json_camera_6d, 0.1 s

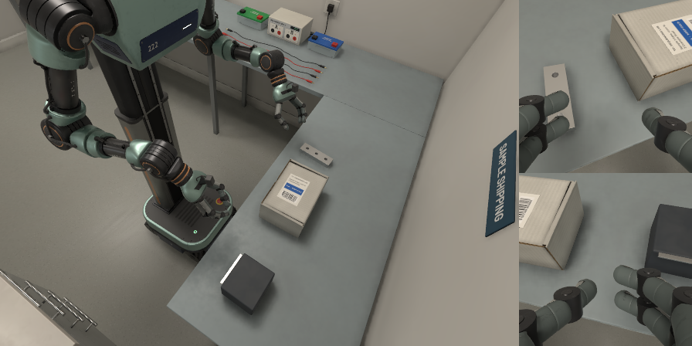R -104 102 798, 63 60 50, -27 77 -58, 14, tips 0 -16 145, 12 15 147, -12 15 146. L 130 -191 1033, 36 90 23, -80 43 -41, 60, tips 0 39 145, 12 -38 147, -12 -38 147. Base. Camera 882, 7 -59 -81
{"right": {"position": [-0.104, 0.102, 0.798], "rotation": [0.732, -0.230, -0.641, -0.268, 0.768, -0.581], "gripper": 0.014, "thumb": [0.000, -0.016, 0.145], "index": [0.012, 0.015, 0.147], "middle": [-0.012, 0.015, 0.146]}, "left": {"position": [0.130, -0.191, 1.033], "rotation": [0.469, 0.036, -0.882, -0.804, 0.430, -0.410], "gripper": 0.060, "thumb": [0.000, 0.039, 0.145], "index": [0.012, -0.038, 0.147], "middle": [-0.012, -0.038, 0.147]}, "base": [0.000, 0.000, 0.000]}

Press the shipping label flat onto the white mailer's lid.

{"right": {"position": [-0.104, 0.102, 0.798], "rotation": [0.732, -0.229, -0.641, -0.268, 0.768, -0.581], "gripper": 0.014, "thumb": [0.000, -0.016, 0.145], "index": [0.012, 0.015, 0.147], "middle": [-0.012, 0.014, 0.146]}, "left": {"position": [0.131, -0.207, 1.044], "rotation": [0.537, 0.016, -0.844, -0.722, 0.526, -0.449], "gripper": 0.060, "thumb": [0.000, 0.039, 0.145], "index": [0.012, -0.038, 0.147], "middle": [-0.012, -0.039, 0.147]}, "base": [0.000, 0.000, 0.000]}
